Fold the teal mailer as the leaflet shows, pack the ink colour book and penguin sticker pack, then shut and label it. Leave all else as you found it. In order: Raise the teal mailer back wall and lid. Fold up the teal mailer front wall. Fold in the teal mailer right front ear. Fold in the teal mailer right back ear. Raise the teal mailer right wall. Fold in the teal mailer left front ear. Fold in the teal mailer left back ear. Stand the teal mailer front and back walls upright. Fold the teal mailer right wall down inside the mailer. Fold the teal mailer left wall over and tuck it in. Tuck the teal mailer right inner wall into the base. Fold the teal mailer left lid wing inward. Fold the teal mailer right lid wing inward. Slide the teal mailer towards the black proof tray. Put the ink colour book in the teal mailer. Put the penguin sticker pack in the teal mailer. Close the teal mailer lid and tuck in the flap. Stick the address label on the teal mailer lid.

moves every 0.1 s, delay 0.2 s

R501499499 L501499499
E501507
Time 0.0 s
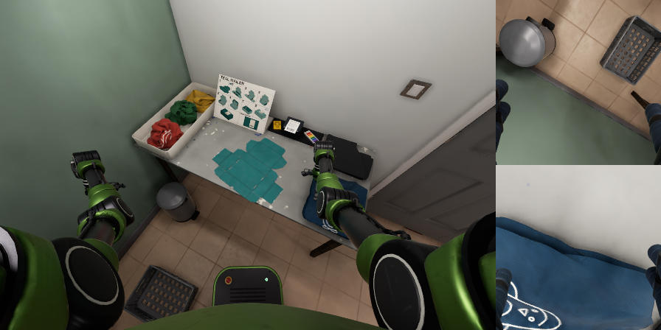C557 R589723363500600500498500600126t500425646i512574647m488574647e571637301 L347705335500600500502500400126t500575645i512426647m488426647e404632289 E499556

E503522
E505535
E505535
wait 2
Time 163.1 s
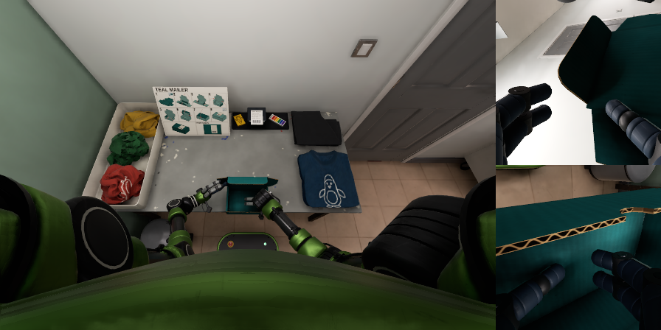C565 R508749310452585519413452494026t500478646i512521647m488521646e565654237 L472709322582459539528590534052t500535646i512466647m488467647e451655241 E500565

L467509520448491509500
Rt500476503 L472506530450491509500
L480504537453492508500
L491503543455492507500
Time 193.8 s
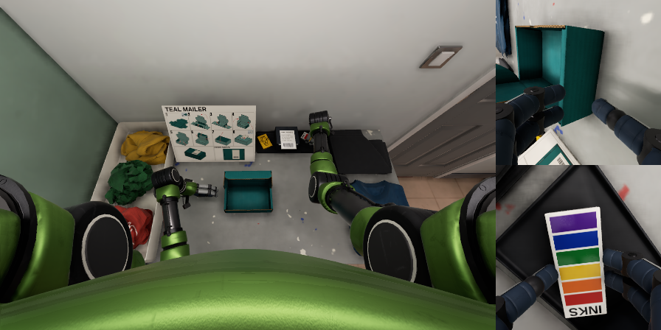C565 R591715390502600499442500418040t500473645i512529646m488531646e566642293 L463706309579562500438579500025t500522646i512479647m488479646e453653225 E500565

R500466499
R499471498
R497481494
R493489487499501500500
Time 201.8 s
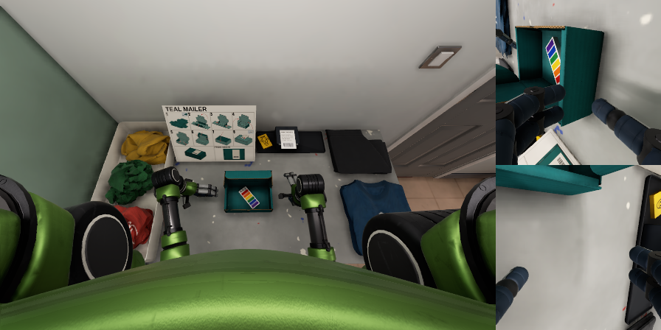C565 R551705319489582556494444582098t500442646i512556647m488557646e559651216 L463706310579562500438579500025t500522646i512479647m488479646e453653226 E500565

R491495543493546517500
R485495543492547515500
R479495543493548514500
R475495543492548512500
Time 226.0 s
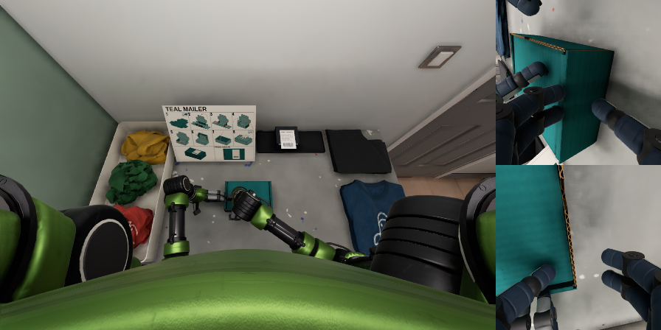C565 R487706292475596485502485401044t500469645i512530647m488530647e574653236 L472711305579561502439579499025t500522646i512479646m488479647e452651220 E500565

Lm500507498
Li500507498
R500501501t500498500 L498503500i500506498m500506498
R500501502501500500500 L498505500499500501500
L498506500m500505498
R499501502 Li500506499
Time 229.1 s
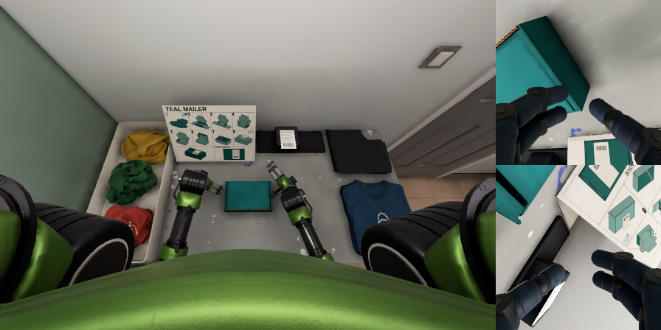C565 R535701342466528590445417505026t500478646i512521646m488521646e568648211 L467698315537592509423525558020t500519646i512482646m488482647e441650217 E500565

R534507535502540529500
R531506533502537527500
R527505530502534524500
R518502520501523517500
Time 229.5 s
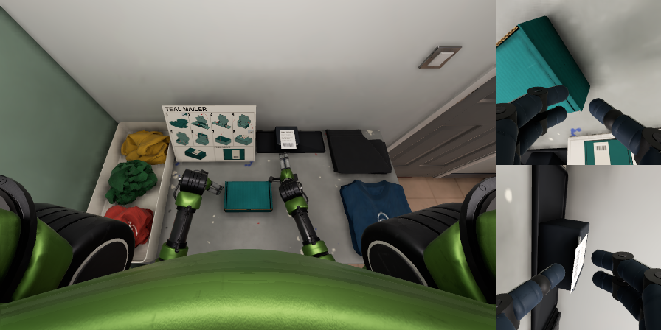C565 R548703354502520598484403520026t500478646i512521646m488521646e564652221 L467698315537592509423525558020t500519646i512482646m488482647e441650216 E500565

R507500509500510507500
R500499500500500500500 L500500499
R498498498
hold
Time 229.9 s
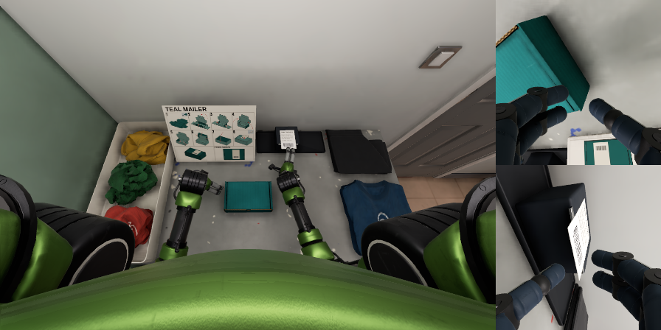C565 R554704360522521595506402520026t500478646i512521646m488521646e562654229 L467698315537592509423525558020t500519646i512482646m488482647e441650216 E500565

hold
hold
R504503516t500505500i500496500m500495500
R507506530
R508506534t500505500i500496500m500495500
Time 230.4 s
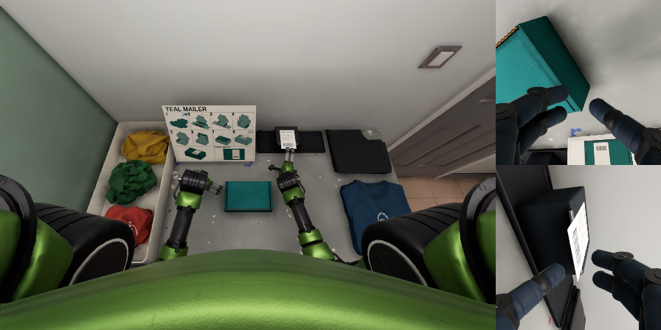C565 R554704360521520596504402520026t500478646i512521646m488521646e562654229 L467698315537592509423525558020t500519646i512482646m488482647e441650216 E500565

R505506526t500505500i500496500m500495500
R503503514t500505500i500496500m500495500
R501501507t500505500i500496500m500495500
R500500501t500505500i500496500m500495500
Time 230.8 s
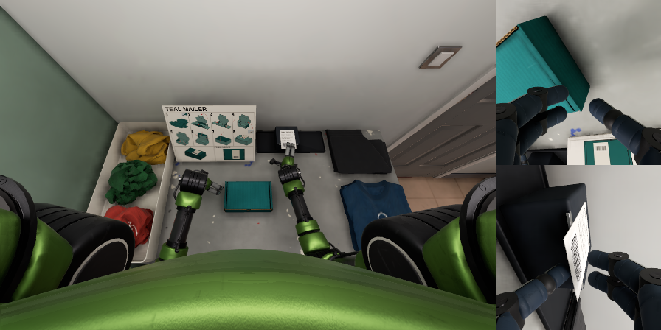C565 R556705369521520596504402520017t500483646i512517646m488516647e559655238 L467698315537592509423525558020t500519646i512482646m488482647e441650216 E500565

R500499498t500505500i500496500m500495500
R500499496t500505500i500496500m500495500
Rt500505500i500495500m500495500
Rt500501500i500495500m500495500
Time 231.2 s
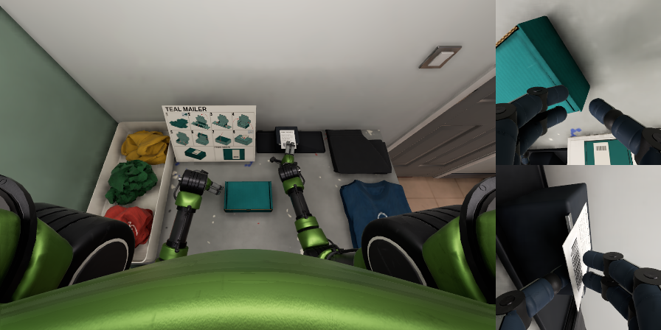C565 R556706372521520596504402520006t500489646i512513646m488511647e559655240 L467698315537592509423525558020t500519646i512482646m488482647e441650216 E500565

Ri500495500m500499499
Rt500502499i500498500m500498499
Rt500506497i500499499m500497498
Rt500510496i500497498m500494498
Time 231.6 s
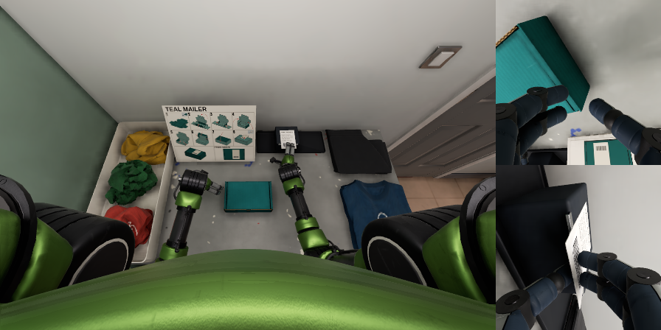C565 R556706371521520596504402520000t500491646i512507647m488507647e559655239 L467698315537592509423525558020t500519646i512482646m488482647e441650216 E500565

Rt500509497
Rt500507497i500496498m500493498
Rm500493497
hold
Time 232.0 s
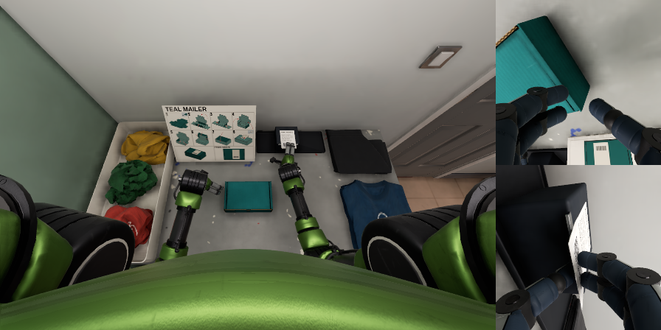C565 R556706371521520596504402520000t500493645i512507646m488508647e559655239 L467698315537592509423525558020t500519646i512482646m488482647e441650216 E500565

hold
R499487497
R499476494
R498468492
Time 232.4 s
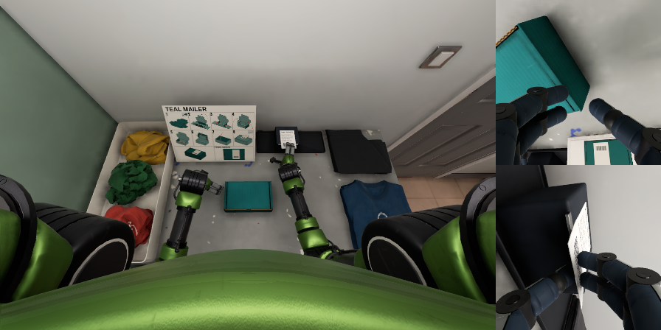C565 R556706371521520596504402520000t500493645i512507646m488507647e559655239 L467698315537592509423525558020t500519646i512482646m488482647e441650216 E500565

R498465492t500511496
R497465491t500515494m500499500
R497472490t500509496i500498499m500496498
R494477489502500500500t500508497i500497499m500495498
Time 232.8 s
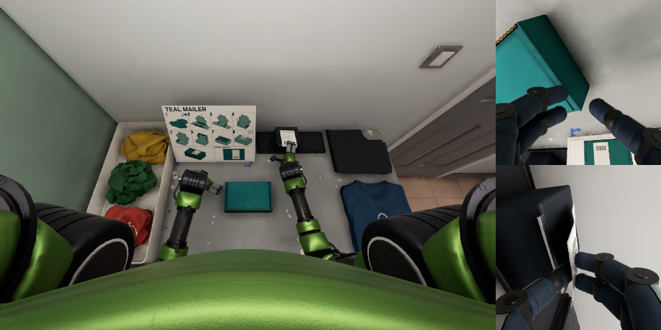C565 R555698369521521596504402520000t500491647i512505645m488503645e560655235 L467698315537592509423526558020t500519646i512482646m488482647e441650215 E500565

R490481485503500499500
R481485473504499499500
R471487461505499499500
R463491448504499499500
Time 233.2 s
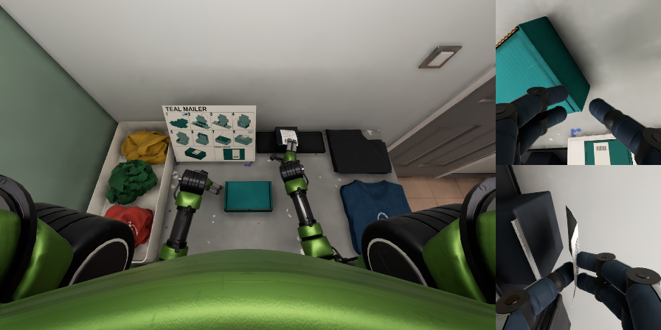C565 R554689366521519596504402519000t500491646i512506645m488504645e561654232 L467698315537592509423525558020t500519646i512482646m488482647e441650216 E500565

R459494440
R458498436500500499500
R458502436
R458504438499500499500
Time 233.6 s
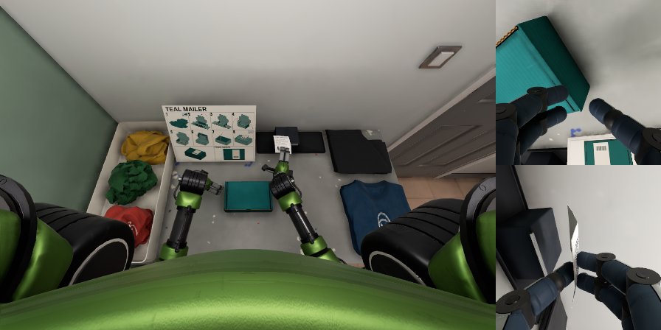C565 R544686353520515597503401515000t500491647i512506645m488504645e570652222 L467698315537592509423525558020t500519646i512482646m488482647e441650216 E500565

R458505439499500500500
R458505439498499500500
R458505439
R459506440498499500500t500507497i500496498m500494497
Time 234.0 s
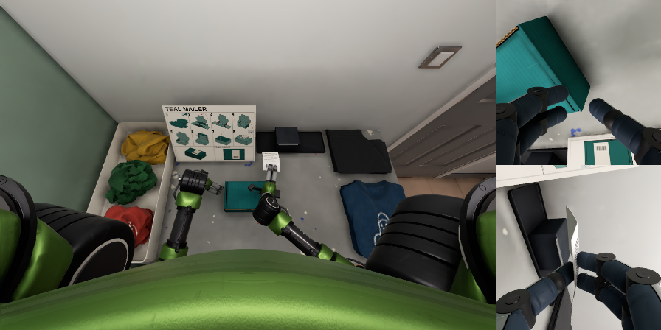C565 R528687329520516597502401516000t500491647i512506645m488504645e584649225 L467698315537592509423525558020t500519646i512482646m488482647e441650216 E500565

R461508442497500500500
R466512450495500501500
R473514461494501502500
R485513480
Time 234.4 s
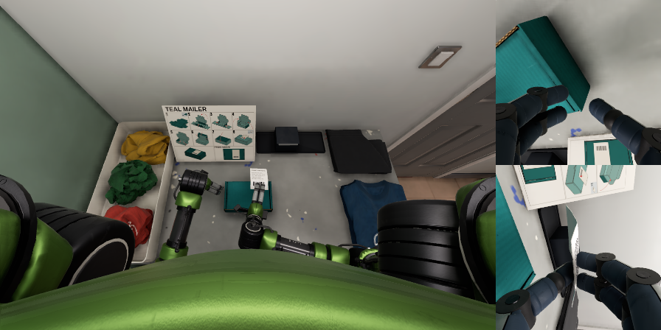C565 R514688309519518596502402518000t500491647i512506645m488503645e587650239 L467698315537592509423525558020t500519646i512482646m488482647e441650216 E500565

R495509497497501501500
R502504505
R502501504499500501500
R501500501
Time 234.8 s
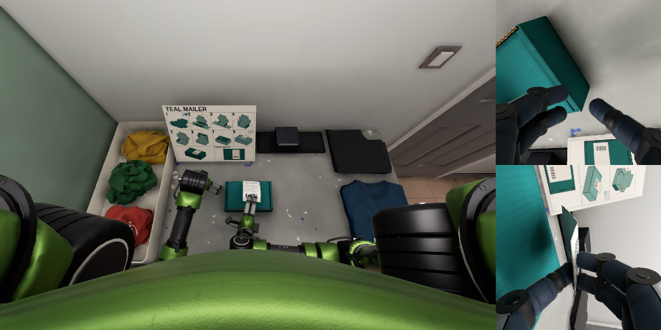C565 R508693300520523595504403523000t500491647i512506645m488503645e583652244 L467698315537592509423525558020t500519646i512482646m488482647e441650216 E500565

hold
hold
R500502500 L525495502499504505500
R501504500499499500500 L551491505497508511500
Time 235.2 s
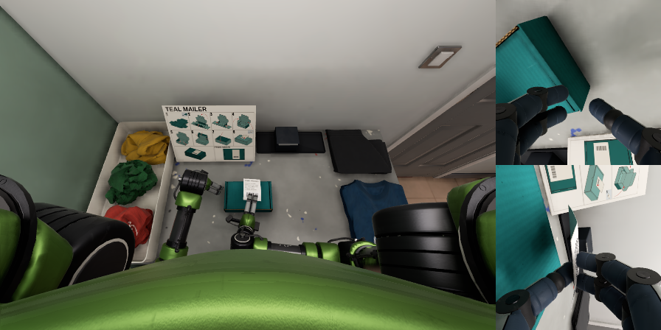C565 R508693301520524595504403523000t500491647i512506645m488503645e583652243 L467698315537592509423525558020t500519646i512482646m488482647e441650216 E500565

R503509500 L570487506496511515500
R505515501497498500500 L572487505495511516500
R504517499495499500500 L563491503496510514500
R502516495493499500500 L551497502496509511500
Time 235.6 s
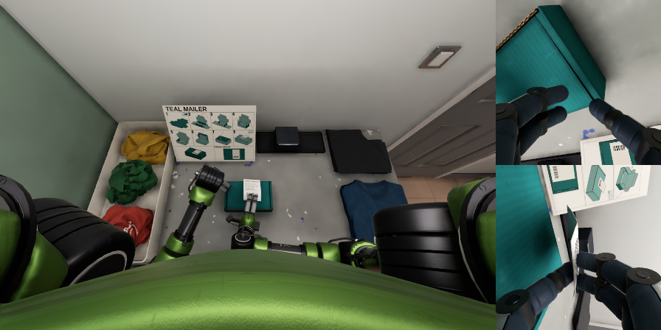C565 R509694301519525595504403524000t500491647i512506645m488503645e584652243 L480696317528596504425519563020t500519646i512482646m488482647e438653228 E500565

R499513493493500500500 L540506500497507507500
R498511493493500500500 L535512498497504505500
R498509495493500499500 L533516496499502502500
R499508497 L532517494500500499500
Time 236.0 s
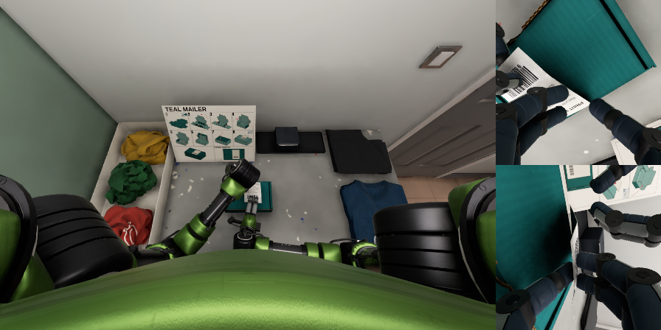C565 R509699300518530594504405530000t500491647i512506645m488503645e583652242 L496695317515599498429512570020t500519646i512482646m488482647e445655244 E500565

R500504498497500500500 L524517495500499497500
R500500500500500500500 L514515497
R500497500 L503515498
L495517499
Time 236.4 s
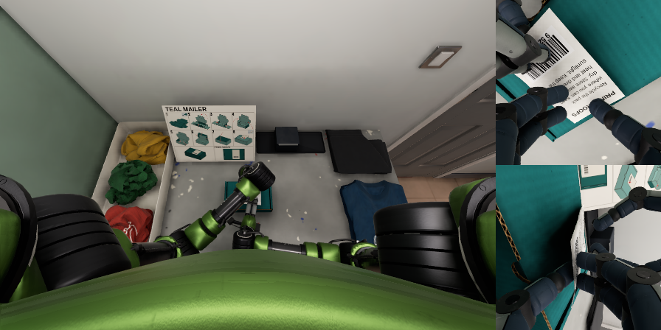C565 R509703299518536591503407536000t500491647i512506645m488503645e583652242 L509701316513599496431511571020t500519646i512482646m488482647e450655248 E500565

R500498499501500500500 L493517499
L494516499
R500499499m500492497 L496514499i500501501
Lt500504501i500502501
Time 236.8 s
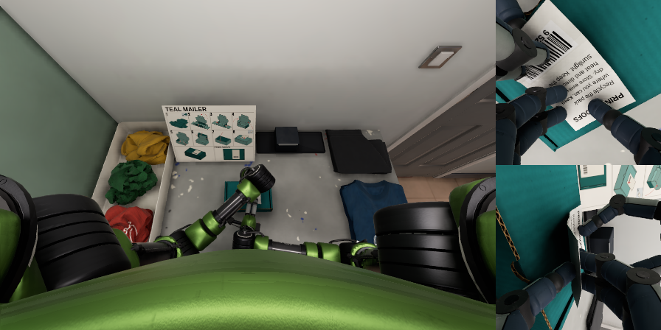C565 R509703299518536591503407536000t500490647i512505645m488505646e583652242 L509705316514599496430513571018t500517645i512481646m488482647e450655248 E500565

Lt500503502i500500501m500501500
Lt500500501i500502500m500503499
Lt500496499i500504499m500506498
Lt500495499i500506499m500507498
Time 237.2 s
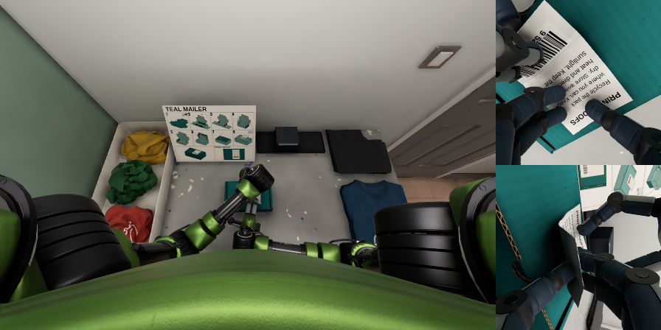C565 R509703299518536592503407536000t500489647i512504644m488505646e583652242 L509706317514599496430513571017t500515643i512480646m488482646e450655249 E500565

hold
Lt500499500m500502499
Lt500502501
Rt500505498i500499500m500496498 Lt500504502i500502502m500497501
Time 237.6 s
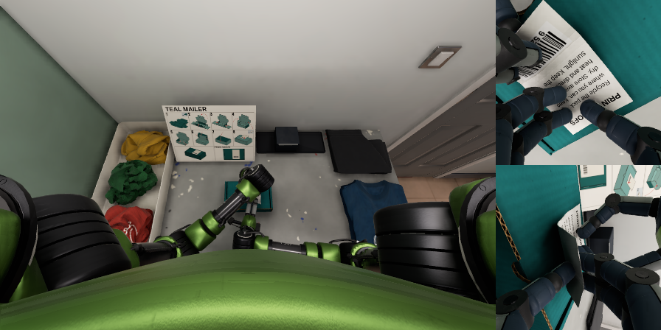C565 R509703299518536592503407536000t500489647i512504644m488505646e583652242 L509706316514599496430513571008t500510642i512481644m488488645e450655248 E500565

R500497499t500499500i500501500m500501500 Lt500505502
R500496499t500498500i500502500m500502500 Lt500506503i500501502m500497501
R500496499t500498499i500503500m500503500 Lm500498501
R500496499t500499499i500505500m500505500
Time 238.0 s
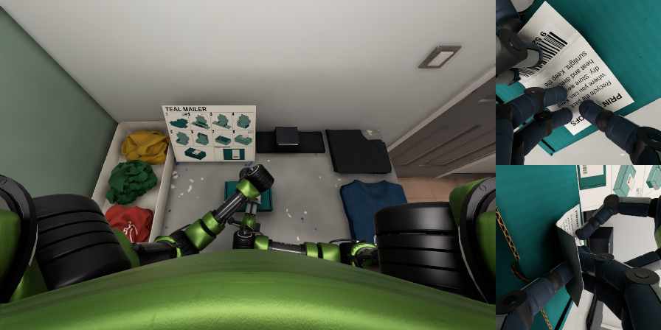C565 R509703299518536592503407536000t500488648i512504645m488505646e583652242 L509707316515599496430513571007t500509641i512481644m488488645e450655249 E500565

R500495499t500496498i500510501m500510500 Lt500507503i500500501m500498500
R500495499500499501500t500498497m500509500 Lm500498500
R500495499500497502500t500501496i500507502 Lt500508504
R501496498500492504500t500505495
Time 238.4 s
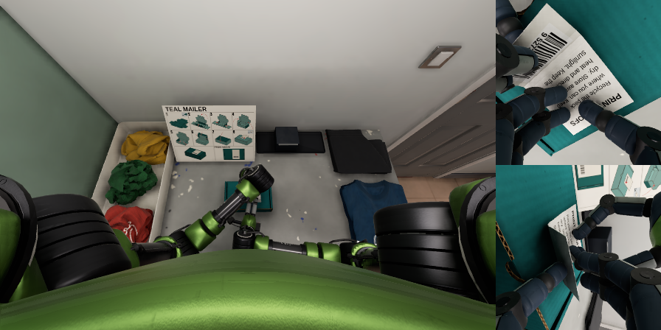C565 R509701299518535592504407535014t500479648i512509644m488510646e583652242 L509707316514599496431513571008t500509641i512481645m488485646e450655248 E500565

R502496496500487506500t500508496i500502501 Lt500507503i500501501m500501500
R502496494500484508500t500510496m500501500 Lt500506503
R502497493500484508500t500512496
R501497492500486507500t500514496
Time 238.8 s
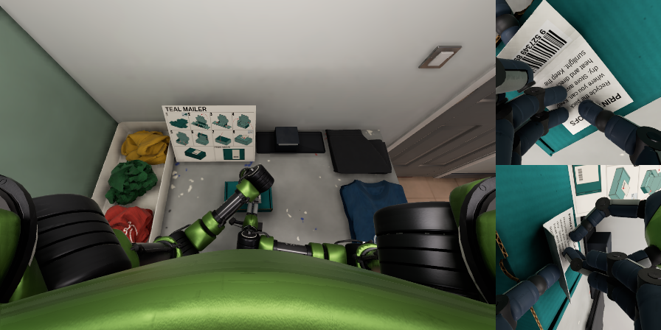C565 R509700300513536593504407535025t500474646i512516646m488516646e588650241 L509707316514599496431513571009t500509641i512481645m488484646e450655248 E500565

R501497492499489505500t500515496m500502501 Lt500507503
R500497492499494503500t500515495
R499498492499500500500t500516495m500501500 Lm500499500
R498498491t500516495 Lt500508504i500501502
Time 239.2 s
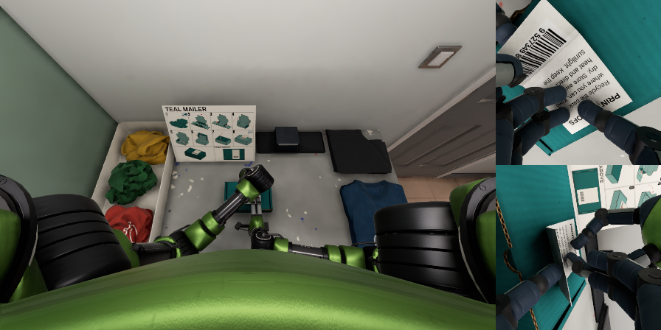C565 R509700298492535593506407536024t500476646i512516646m488517646e598646239 L509707316514599495430513571008t500508641i512481645m488485646e449655248 E500565

R498497490t500517494
R499496488500501499500
R499495487t500516494m500499500 Li500501501
R499496488
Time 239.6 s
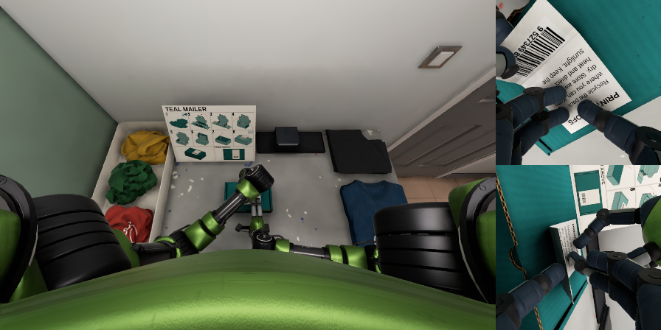C565 R510700297492536593506407536021t500479646i512516646m488517646e598646240 L509707316514599495431513571008t500508641i512480645m488484646e450655248 E500565

R499496490t500515494 Lt500509504
Lt500510504i500501501
hold
hold
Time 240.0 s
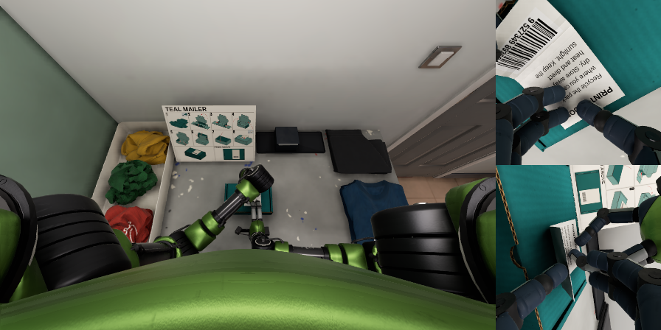C565 R510700294493536593506407536019t500481646i512516646m488517646e599646243 L509707316514599495430513571008t500507641i512479645m488484646e449655248 E500565

hold
hold
R499497496498500500500t500513494
R499497496492500501500t500512494
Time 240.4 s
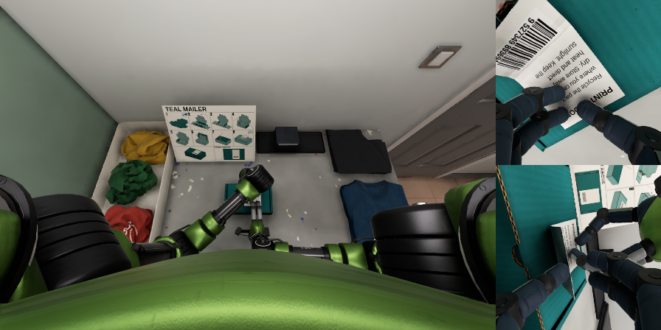C565 R510700294493536593506407536017t500483646i512516646m488517646e599646244 L509707316514599495431513571008t500507641i512479645m488484646e449655248 E500565

R498496496485500501500
R498495495483499501500t500510495
R499496494484499500500t500497501
R499498496487499500500t500490504
